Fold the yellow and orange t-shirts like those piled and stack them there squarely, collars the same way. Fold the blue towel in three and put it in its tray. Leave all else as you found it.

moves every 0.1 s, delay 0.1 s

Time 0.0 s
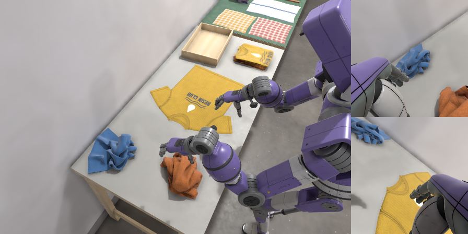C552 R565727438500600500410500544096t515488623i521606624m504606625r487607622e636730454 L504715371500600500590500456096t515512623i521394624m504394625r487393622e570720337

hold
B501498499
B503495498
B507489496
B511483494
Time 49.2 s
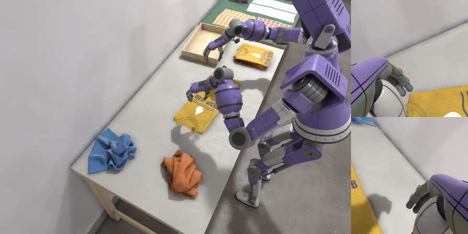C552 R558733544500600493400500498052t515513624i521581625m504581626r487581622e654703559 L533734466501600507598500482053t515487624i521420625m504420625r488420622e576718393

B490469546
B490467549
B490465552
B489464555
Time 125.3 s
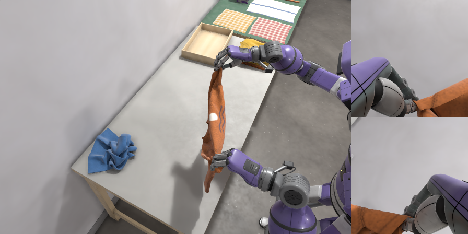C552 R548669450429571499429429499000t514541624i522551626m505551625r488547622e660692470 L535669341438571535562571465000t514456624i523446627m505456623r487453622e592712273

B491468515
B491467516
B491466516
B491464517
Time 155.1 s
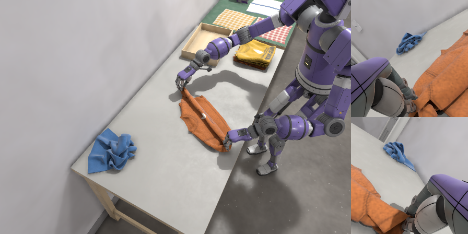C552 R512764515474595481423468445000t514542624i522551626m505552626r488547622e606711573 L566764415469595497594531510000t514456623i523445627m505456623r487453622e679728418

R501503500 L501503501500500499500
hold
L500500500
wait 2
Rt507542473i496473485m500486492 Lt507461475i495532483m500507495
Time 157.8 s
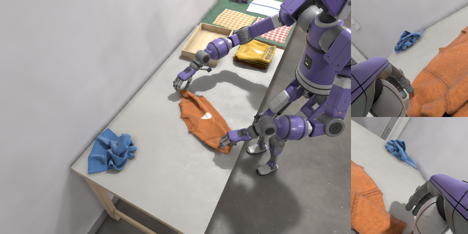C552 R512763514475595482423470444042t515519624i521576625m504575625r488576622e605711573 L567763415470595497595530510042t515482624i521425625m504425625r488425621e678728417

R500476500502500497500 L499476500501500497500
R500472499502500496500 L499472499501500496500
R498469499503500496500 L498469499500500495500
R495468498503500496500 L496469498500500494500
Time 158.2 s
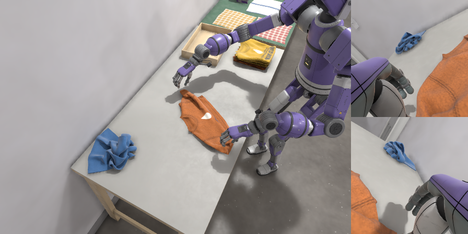C552 R512753514480597485421475443042t515519624i521575625m504575625r488576622e603707575 L566753415475597497596525510042t515481624i521425625m504425625r488425621e674725414

R493470496503500495500 L493470496501500494500
R491474494503500495500 L490473495501500495500
R490477494503500496500 L490477495501500495500
R492483495502500497500 L492483496501500496500
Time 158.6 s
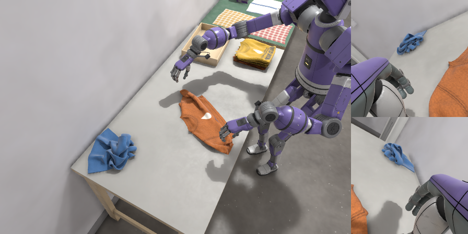C552 R509740513486598490420483442042t515519624i521575625m504575625r488576622e597700571 L563740413483599498598517510042t515481624i521425625m504425625r488425621e665719410

R494488496502500498500 L494488496500500498500
R497495498 L497495498
R499498499
L500500500
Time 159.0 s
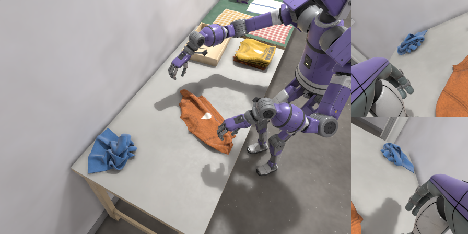C552 R507736512489599492420486442042t515519624i521575625m504575625r488576622e594697568 L561736412486599499598514510042t515481624i521425625m504425625r488425621e662717410

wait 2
B500501499
B500503497
L500500500 B500505495
B500507493
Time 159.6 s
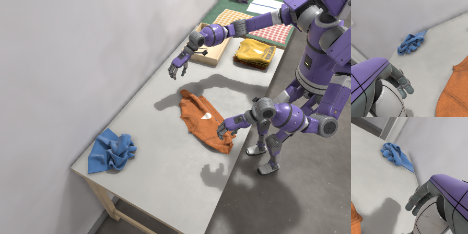C552 R507736512489599492419486443042t515519624i521575625m504575625r488576622e595697568 L561736412486599499599514509042t515481624i521425625m504425625r488425621e662717409

B501510491
B501512488
B501513486
B501515485
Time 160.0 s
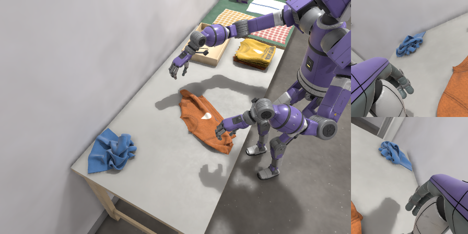C552 R508736513488599492417486446042t515519624i521575625m504575625r488576622e598697566 L559736412486599499599514506042t515481624i521425625m504425625r488425621e659717405

B501518483
B501519481
B501521479
B502522477
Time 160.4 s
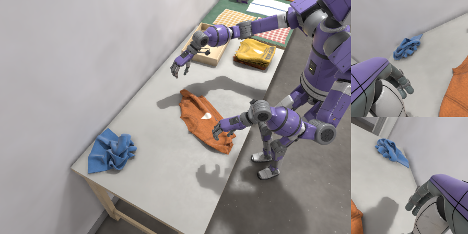C552 R511736515488599493414486450042t515519624i521575625m504575625r488576622e603698563 L555736411486599500599514500042t515481624i521425625m504425625r488425621e655717399

B502524476
B502526474
B502528472
B502529471
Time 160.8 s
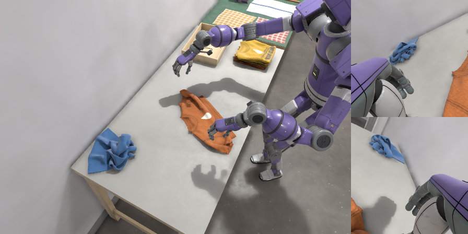C552 R514736518487599494410486458042t515519624i521575625m504575625r488576622e610698558 L549736410486599501599514492042t515481624i521425625m504425625r488425621e649717390

B503531469
R500500500 B503532468
B503533467
B503534466
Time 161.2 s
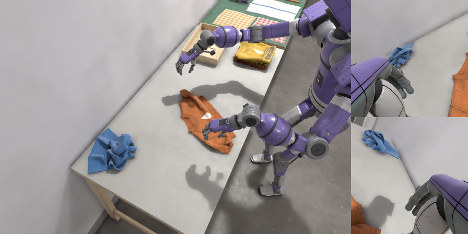C552 R519736521487599496407486467042t515519624i521575625m504575625r488576622e618698552 L543736410486599502597514482042t515481624i521425625m504425625r488425621e640717381

B503535465
B503537463
B503538463
B503538463
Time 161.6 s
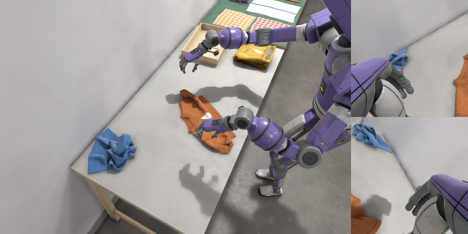C552 R524736523486599497404486478042t515519624i521575625m504575625r488576622e626698543 L536736411486599504595514471042t515481624i521425625m504425625r488425621e629717371

B504538461
B504539460
B504540460
B503541459
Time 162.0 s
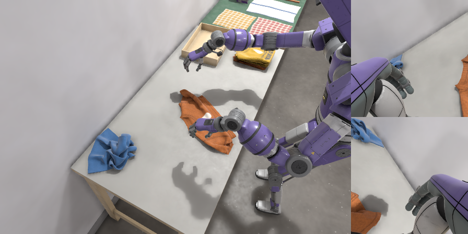C552 R530736526486599499402486489042t515519624i521575625m504575625r488576622e633698533 L528736413487599506591514460042t515481624i521425625m504425625r488425621e616717362

B503541459
B504541459
B504541460
B504540460
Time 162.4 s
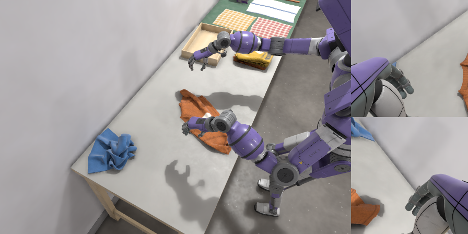C552 R535736527486599500401486500042t515519624i521575625m504575625r488576622e639698522 L521736414488599507586514451042t515481624i521425625m504425625r488425621e601717354

B504541458
B503540459
B503539461
B504539461
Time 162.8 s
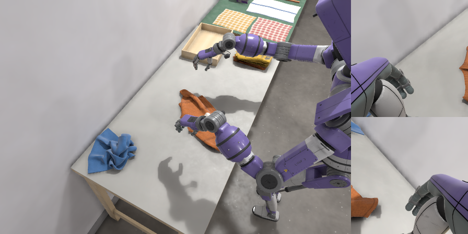C552 R543736528486599502402486514042t515519624i521575625m504575625r488576622e645698510 L513736419489599509578514439042t515481624i521425625m504425625r488425621e586717348

B504539462
B503539461
B503538462
B503536463
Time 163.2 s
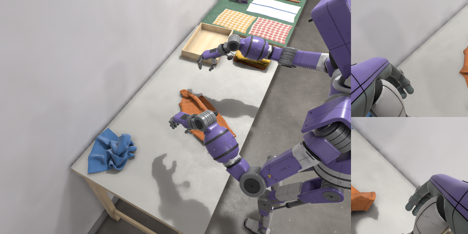C552 R548736528486599503404486524042t515519624i521575625m504575625r488576622e648698498 L508736422490599510572514432042t515481624i521425625m504425625r488425621e571717344

B503535465
B503535465
B503534466
B503533467
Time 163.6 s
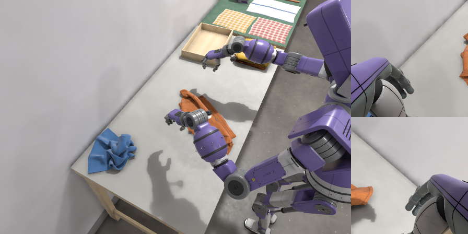C552 R554736528487599505407486535042t515519624i521575625m504575625r488576622e650698488 L502736427491599511563514424042t515481624i521425625m504425625r488425621e557717342

B503531469
B502529471
B502527473
B502526474
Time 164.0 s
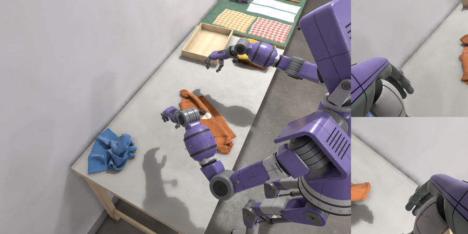C552 R558736527487599506410486542042t515519624i521575625m504575625r488576622e650698478 L498736431492599511557514419042t515481624i521425625m504425625r488425621e545717342

B502525475
B502523477
B501522478
B501520480
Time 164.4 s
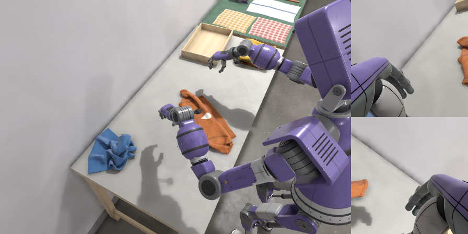C552 R562736526488599507414486548042t515519624i521575625m504575625r488576622e650698471 L495736434493599512551514415042t515481624i521425625m504425625r488425621e535717342

B501518483
B501516485
B501514486
B501512488
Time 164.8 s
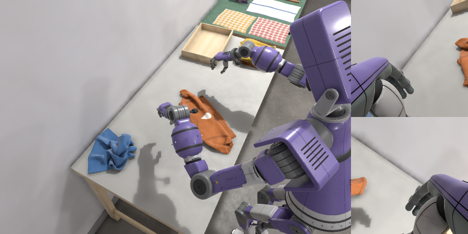C552 R564736525488599507416486552042t515519624i521575625m504575625r488576622e650698465 L493736437493599512547514413042t515481624i521425625m504425625r488425621e529717343

B501509490
B501507492
B500506494
B500504496
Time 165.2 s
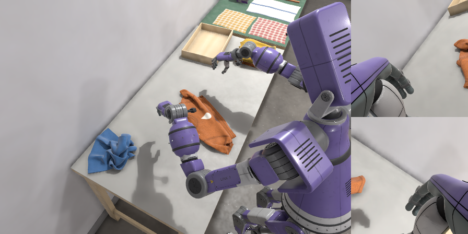C552 R565736525488599508417486555042t515519624i521575625m504575625r488576622e650697463 L492736438494599513545514412042t515481624i521425625m504425625r488425621e525717343

hold
hold
hold
R502500492500501500500t500503500i500496500m500497500r500497500 L504500499t500496500i500504500m500504500r500504500
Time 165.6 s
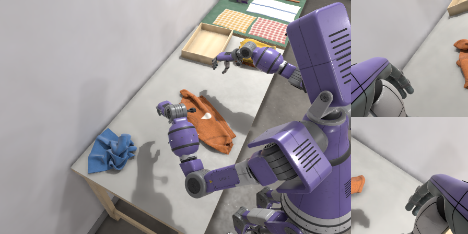C552 R566736525488599508417486555042t515519624i521575625m504575625r488576622e650697463 L492736438494599513544514411042t515481624i521425625m504425625r488425621e525717343

R504500481499502500500t501511498i500495499m500497499 L508500498500500499500t500495500i500503500m500501500
R506500470499503500500t500502500i500499500m500498500 L513500497t501481496i500510498m500505499
R508501462498503500500t500506499i500498500m500498500 L517500497499500498500t500499500i500501500m501500500
R509502456497504500500t501516496i500491499m500494499 L521501497499500498500t501487497i500508499m500506499
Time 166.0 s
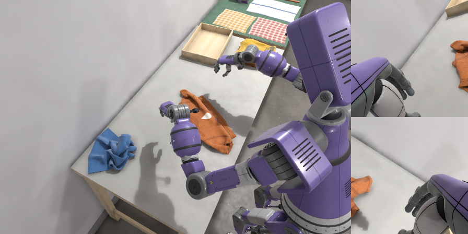C552 R568736513489599507420487558033t515524624i521572625m504572625r488573622e658702460 L497736437495599512545513411024t516469622i521432624m504429625r488429621e526719342

R510502453497505500500t500497500i500500501m500499500 L522503497499499498500t499508502i500497501m500500501
R509503452497505500500m500502500 L522503497499499498500
R508504454497505500500i500505501 L522503497499500497500
R507504458497505500500 L520504497499500497500
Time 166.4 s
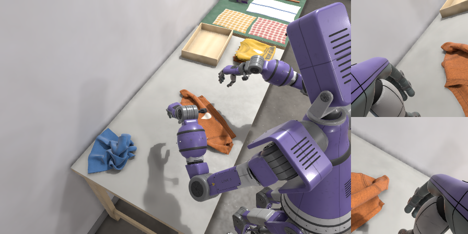C552 R572737492489599504424489565034t515523624i521572626m504572625r488573622e667708455 L507737436498599511546510412032t515476624i521430625m504429625r488429621e529722341

R507505461497505500500 L519505497499500498500
R506506463497505499500 L518506498499500498500
R504506464497505499500 L517506498499500497500
R503507467497505500500e502509491 L517506499
